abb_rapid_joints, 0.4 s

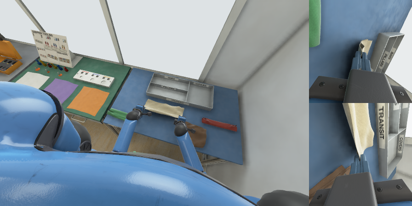R joints -30 -9 95 -28 -49 -49, 492 -67 70, 70 0 -72, 72 0 70, 3. L joints 5 -15 100 5 -41 84, 492 237 70, 70 0 -71, 71 1 70, 3. Torso joints 808. Base. Camera 95 20 897, 49 15 -86, 29 -96 0
T_ROB_R: MoveAbsJ [-30.2,-8.7,94.9,-27.6,-49.5,-49.0], vmax, fine, tool0;
T_ROB_R: g_MoveTo 2.6;
T_ROB_L: MoveAbsJ [4.6,-14.9,100.4,4.6,-41.3,83.8], vmax, fine, tool0;
T_ROB_L: g_MoveTo 2.6;
Set_torso [807.5];
Set_base [0.0,0.0,0.0];

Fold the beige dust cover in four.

T_ROB_R: MoveAbsJ [-33.7,-12.3,93.9,-33.8,-45.9,-40.5], vmax, fine, tool0;
T_ROB_R: g_MoveTo 1.2;
T_ROB_L: MoveAbsJ [5.3,-19.3,99.1,6.5,-33.3,81.4], vmax, fine, tool0;
T_ROB_L: g_MoveTo 0.1;
